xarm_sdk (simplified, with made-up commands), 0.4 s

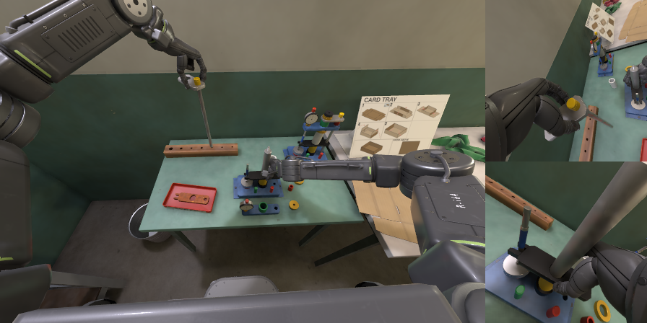R 535 -130 112, 4 22 -98, 100 -2 4, 35, tips 12 15 104, 21 62 105, 6 62 105, -8 36 47, -18 35 43. L 625 112 470, -1 0 -100, -70 72 0, 35, tips 12 -14 105, 20 -61 105, 5 -61 105, -8 -36 47, -18 -35 43. Base. Head -3 50. Camera 133 -4 688, 64 -3 -77, -5 -100 0
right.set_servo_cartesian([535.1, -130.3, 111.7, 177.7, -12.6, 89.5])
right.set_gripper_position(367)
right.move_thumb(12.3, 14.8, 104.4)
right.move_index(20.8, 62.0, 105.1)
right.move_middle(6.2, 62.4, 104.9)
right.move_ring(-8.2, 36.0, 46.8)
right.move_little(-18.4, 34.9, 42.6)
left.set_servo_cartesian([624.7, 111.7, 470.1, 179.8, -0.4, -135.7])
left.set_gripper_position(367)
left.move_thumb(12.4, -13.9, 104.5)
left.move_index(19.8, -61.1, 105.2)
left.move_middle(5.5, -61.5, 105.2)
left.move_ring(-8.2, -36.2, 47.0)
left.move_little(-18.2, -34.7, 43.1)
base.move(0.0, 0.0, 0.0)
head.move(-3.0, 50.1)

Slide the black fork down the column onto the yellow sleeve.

right.set_servo_cartesian([534.2, -130.4, 112.9, 177.8, -11.8, 88.0])
right.set_gripper_position(214)
right.move_thumb(16.0, 49.4, 91.8)
right.move_index(17.8, 44.1, 99.9)
right.move_middle(5.0, 45.2, 98.8)
right.move_ring(-8.2, 36.2, 46.7)
right.move_little(-18.1, 35.0, 42.5)
left.set_servo_cartesian([624.0, 111.5, 471.8, 179.8, -0.4, -135.7])
left.set_gripper_position(209)
left.move_thumb(15.9, -52.8, 89.6)
left.move_index(17.5, -42.0, 99.2)
left.move_middle(4.6, -43.3, 98.9)
left.move_ring(-8.3, -35.6, 46.6)
left.move_little(-17.9, -34.7, 43.1)
base.move(0.0, -0.1, 0.0)
head.move(-2.9, 50.1)
